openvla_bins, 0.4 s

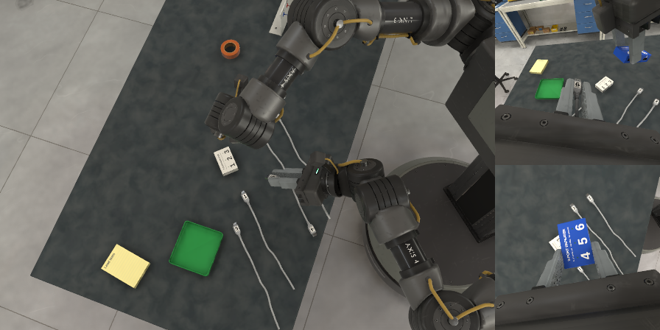R -10 -90 1231, 14 4 99, 99 -5 -14, 44. L 65 29 1149, -84 -2 54, 39 -71 58, 13. Camera 1343, -8 -35 -93

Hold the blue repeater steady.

154 132 112 123 159 178 80 172 92 124 132 144 171 0
